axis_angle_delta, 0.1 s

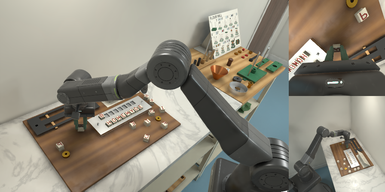R 729 -24 864, 0 0 -100, 88 48 0, 21. Base. Camera 353 530 1588, 18 -76 -63, -93 -34 14

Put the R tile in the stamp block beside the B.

position: -0.7 -1.4 2.4; rotation: 0.00 0.00 1.00 15.0; gripper: 0.0
base: 0.0 0.0 0.0
